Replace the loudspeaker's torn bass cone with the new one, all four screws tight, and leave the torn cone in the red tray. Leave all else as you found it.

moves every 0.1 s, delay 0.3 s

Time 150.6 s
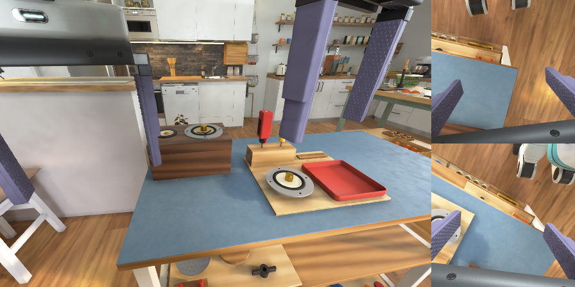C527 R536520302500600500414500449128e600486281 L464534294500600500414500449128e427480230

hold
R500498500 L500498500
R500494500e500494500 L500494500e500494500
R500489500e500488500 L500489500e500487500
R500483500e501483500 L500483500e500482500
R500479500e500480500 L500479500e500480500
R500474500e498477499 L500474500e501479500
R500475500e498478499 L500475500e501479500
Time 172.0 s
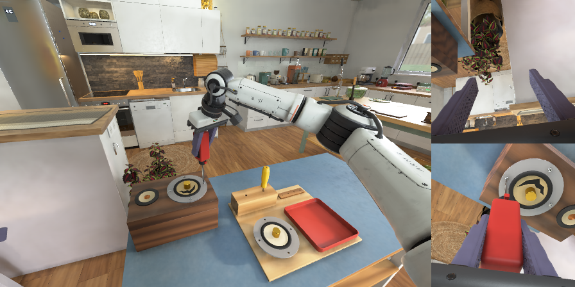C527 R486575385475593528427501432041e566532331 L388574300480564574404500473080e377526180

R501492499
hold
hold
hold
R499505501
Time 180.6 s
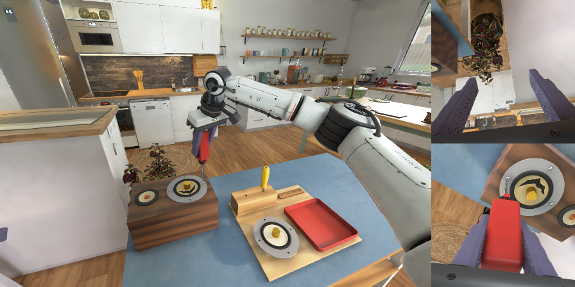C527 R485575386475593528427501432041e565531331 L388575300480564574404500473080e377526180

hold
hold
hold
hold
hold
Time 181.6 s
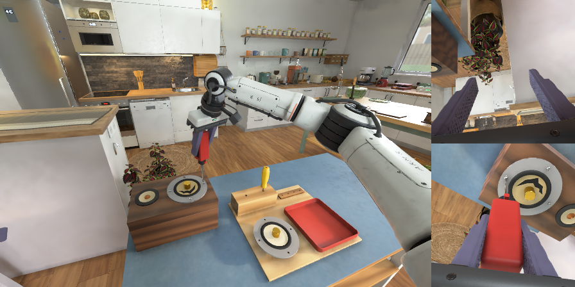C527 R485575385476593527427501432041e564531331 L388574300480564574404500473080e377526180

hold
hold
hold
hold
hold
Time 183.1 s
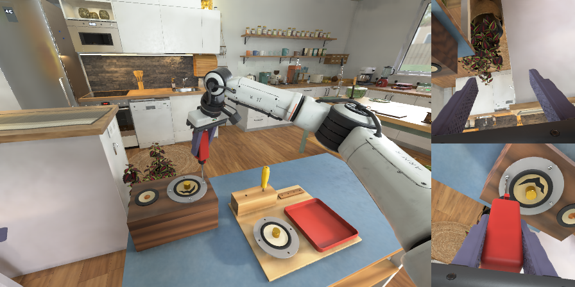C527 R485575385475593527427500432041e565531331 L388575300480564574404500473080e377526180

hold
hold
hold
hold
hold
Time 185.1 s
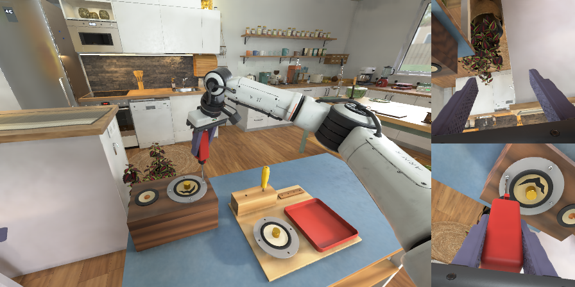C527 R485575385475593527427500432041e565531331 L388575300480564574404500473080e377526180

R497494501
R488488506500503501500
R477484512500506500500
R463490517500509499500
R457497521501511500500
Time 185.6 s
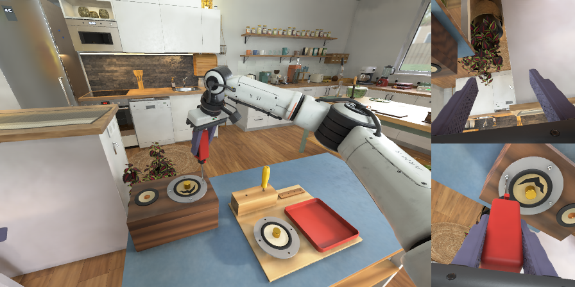C527 R484574386475593527426500432041e562530330 L388575300480565574404500473080e377526179

R466502516502509500500
R480504510502506500500
R492503505
hold
hold
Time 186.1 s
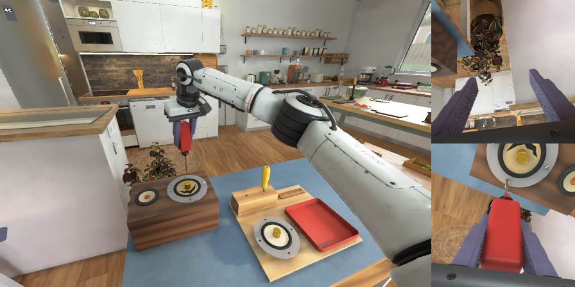C527 R467571394480593531417500445041e536527327 L388575300480565574404500473080e377526179

hold
R500506500
R500511500
R500511500
R500507500
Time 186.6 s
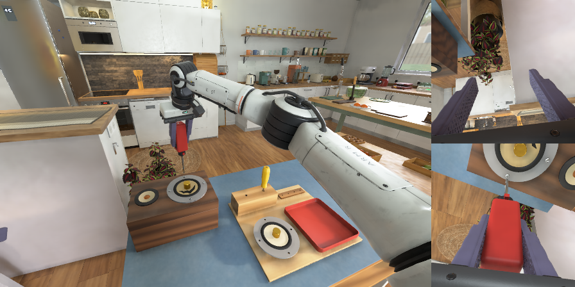C527 R465572395480593532416500446041e535528327 L388575300480565574404500473080e377526179

R500505500
R500505500
R500508500
R500510500
R500510501499500500500
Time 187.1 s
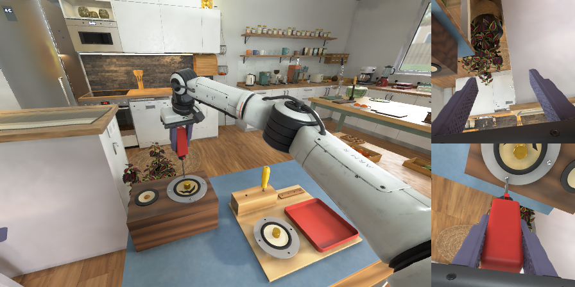C527 R465577395480593532416501446041e536530328 L388575300480564574404500473080e377526179

hold
hold
hold
hold
hold
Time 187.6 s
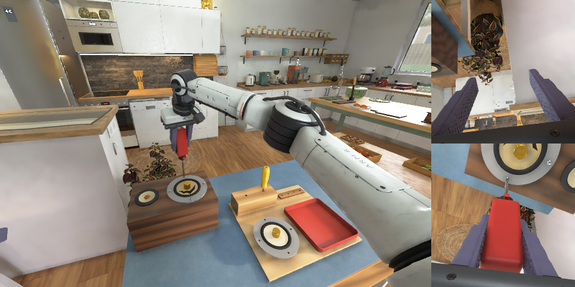C527 R465577396480593532416500446041e536530329 L388575300480564574404500473080e377526180

R500510501
hold
hold
R500510501
hold
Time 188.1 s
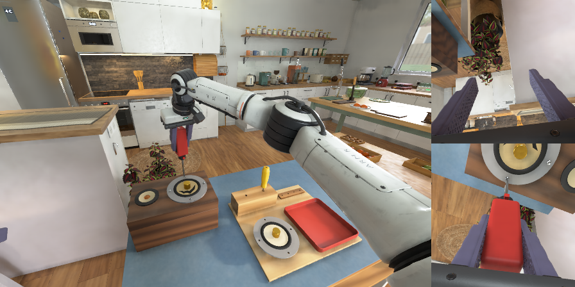C527 R465576396480593532416501446041e536530329 L388575300480564574404500473080e377526180

hold
R500510501
hold
hold
hold
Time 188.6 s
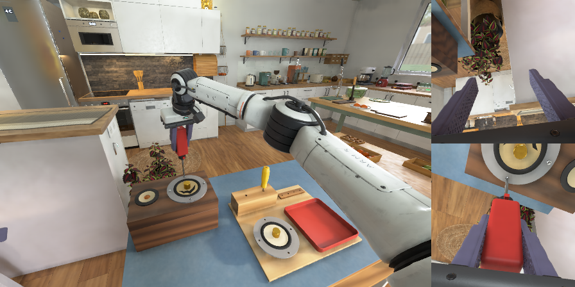C527 R465576396480593532416500446041e536530329 L388575300480564574404500473080e377526180

R500510501
hold
hold
hold
hold
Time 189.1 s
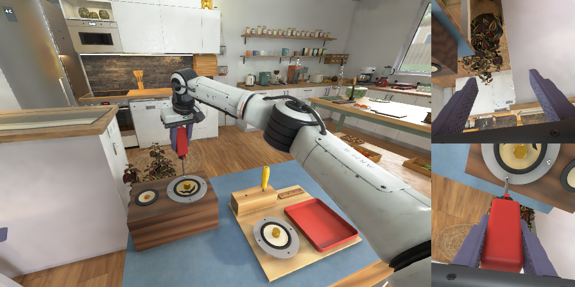C527 R465576396480593532416500446041e536529329 L388575300480564574404500473080e377526180

hold
hold
hold
hold
hold
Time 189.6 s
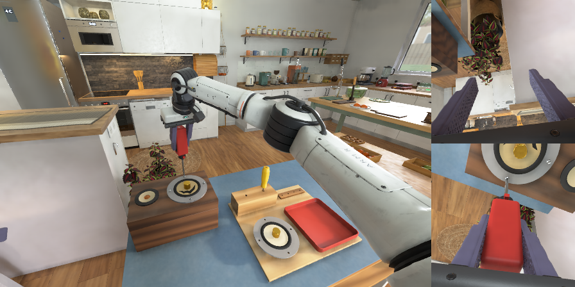C527 R465576396480593532416500446041e536529329 L388575300480564574404500473080e377526180

hold
hold
hold
hold
R500507500
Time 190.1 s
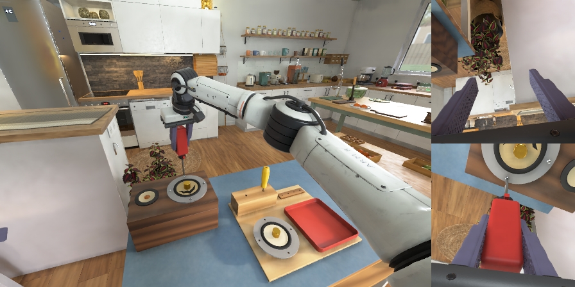C527 R465576396480592532416500446041e536529329 L388575300480564574404500473080e377526180

R500503500
R500495501
R499488498
R493484486
R487487473
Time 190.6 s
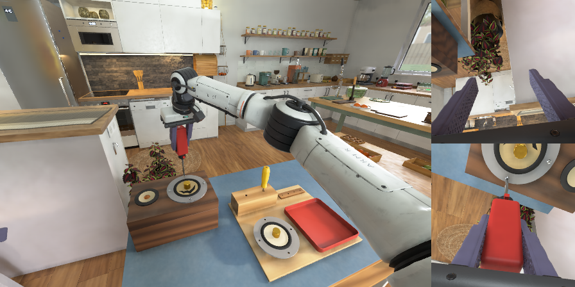C527 R465575395480593532416500446041e536529328 L388575300480565574404500473080e377526179

R482493462
R480498456
R484502465
R490505479
R496504491
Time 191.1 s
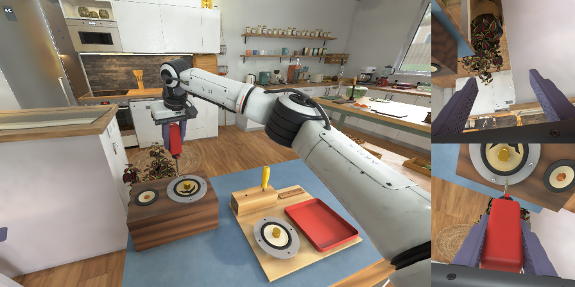C527 R459571382480593532416501446041e538526328 L388575300480564574404500473080e377526179

R499501497
hold
hold
R500505500
R499511500
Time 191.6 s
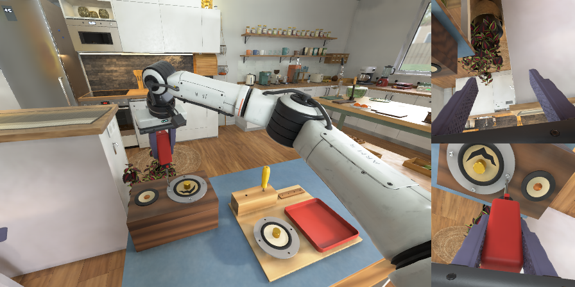C527 R455572374480593531416500446041e538526328 L388575300480565574404500473080e377526179

R499511500
R500507500
R500504500
R500505500
R500507500
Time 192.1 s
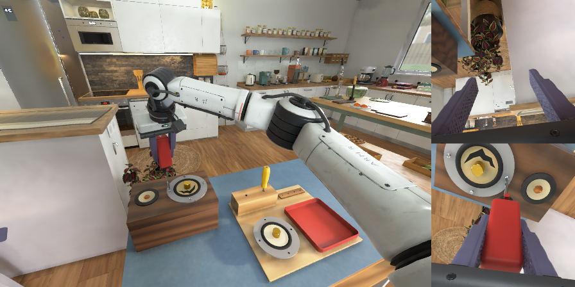C527 R455576374480593531416500446041e538528328 L388575300480565574404500473080e377526179

R500510500
hold
hold
hold
hold
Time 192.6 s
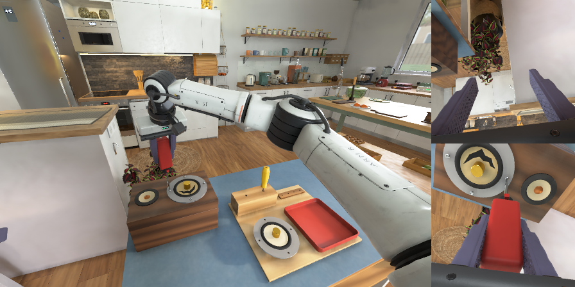C527 R455577374480593532416501446041e538529329 L388575300480564574404500473080e377526180

R500510501
hold
R500510501
hold
R500510501
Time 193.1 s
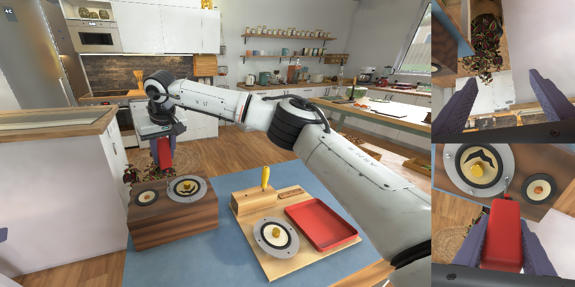C527 R455576374480593532416501446041e538529329 L388575300480564574404500473080e377526180

hold
R500510501
hold
R500510501
hold
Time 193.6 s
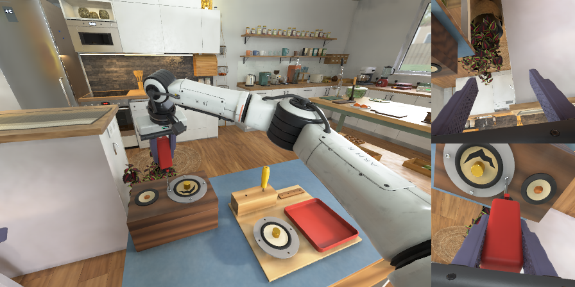C527 R455576374480593532416500446041e538528329 L388575300480564574404500473080e377526180

R500510501
hold
R500510501
hold
R500510501
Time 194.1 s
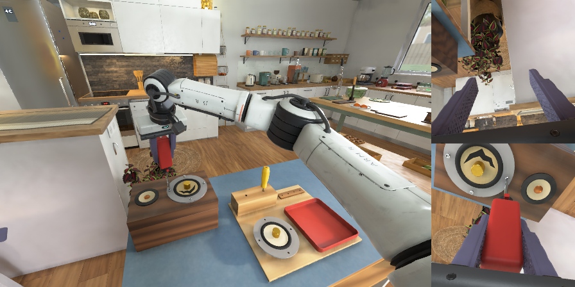C527 R455576374480593532416500446041e538528329 L388575300480564574404500473080e377526180

hold
hold
hold
hold
hold
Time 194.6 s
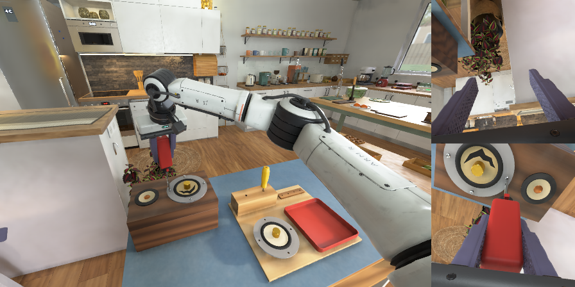C527 R455576375480593532416500446041e538528329 L388575300480564574404500473080e377526180

hold
hold
hold
hold
hold
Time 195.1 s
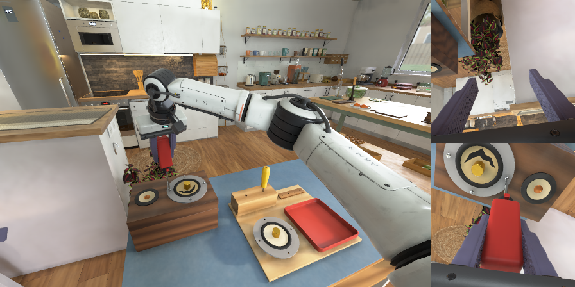C527 R455576375480593532416500446041e538528329 L388575300480564574404500473080e377526180

hold
R500507501
R500502500
R500495500
R502488499
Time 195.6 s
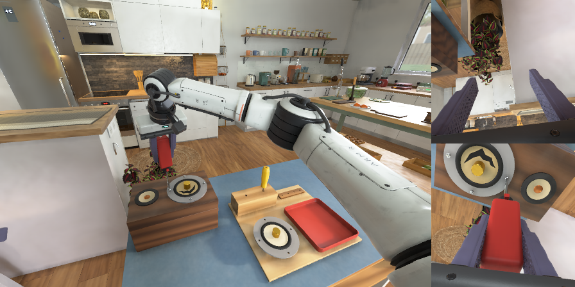C527 R455576375480593532416500446041e538528329 L388575300480564574404500473080e377526180

R513484493
R526487487
R539493482
R544497479
R535502482
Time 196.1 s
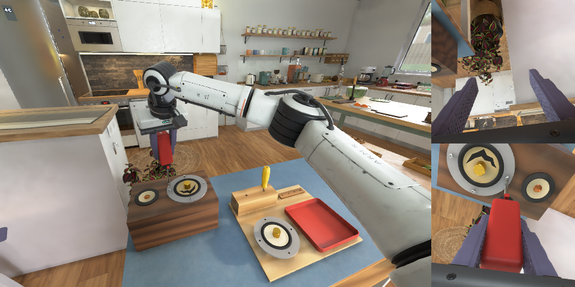C527 R459571372480593531416500446041e545526329 L388575300480564574404501473080e377526179

R521506488
R509505495
hold
hold
R500499499
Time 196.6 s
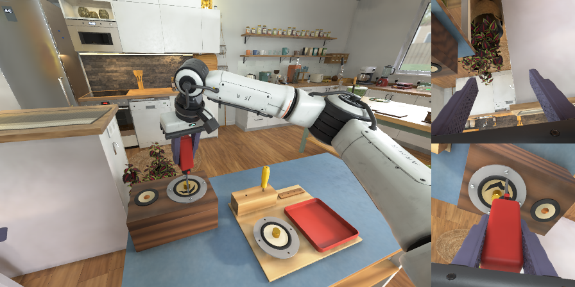C527 R476572364480593532416500446041e561527330 L388575300480564574404500473080e377526179

R500500499
R500505500
R500511500
R500510500
R501506500
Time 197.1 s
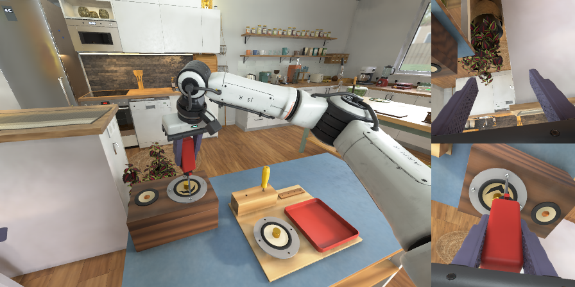C527 R476572364480593531416500446041e561528330 L388575300480564574404500473080e377526179

R501505499
R500505499
R500507500e501501500
R500509500e501501500
R500510500e502502500
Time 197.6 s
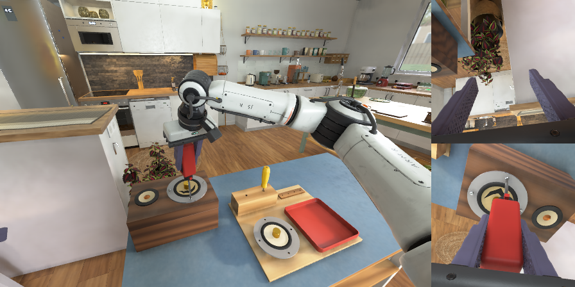C527 R476577364480593532416500446041e562530330 L388575300480564574404500473080e377526179

hold
hold
hold
R500510501
R500509501
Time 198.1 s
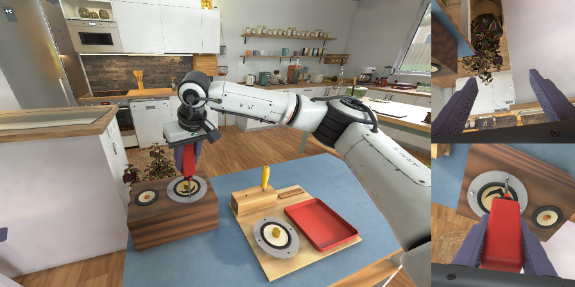C527 R476576364480593532416501446041e562529331 L388575300480564574404500473080e377526180

hold
hold
hold
hold
hold
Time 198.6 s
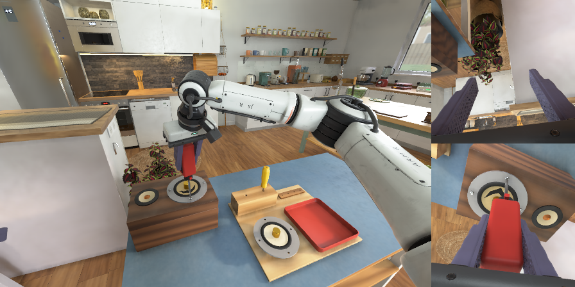C527 R476576364480593532416501446041e562529330 L388575300480564574404500473080e377526180

R500509501
hold
hold
hold
hold
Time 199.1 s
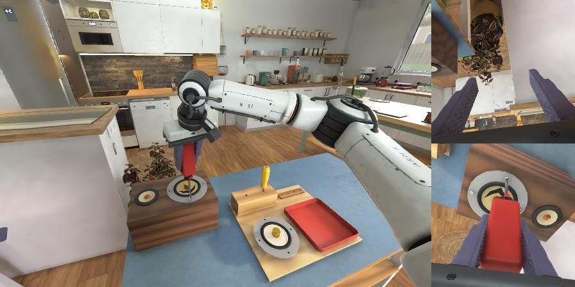C527 R476576364480593532416501446041e562529330 L388575300480564574404500473080e377526180

R500509500
hold
hold
hold
R500510501
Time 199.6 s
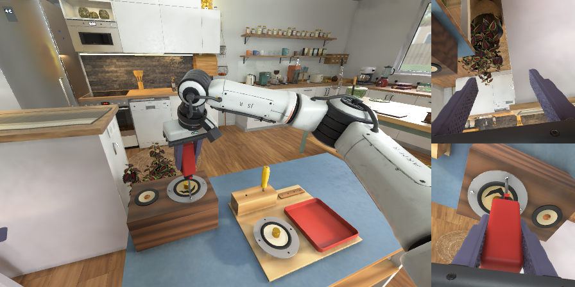C527 R476576364480593532416501446041e562528330 L388575300480564574404500473080e377526180

hold
hold
hold
hold
hold
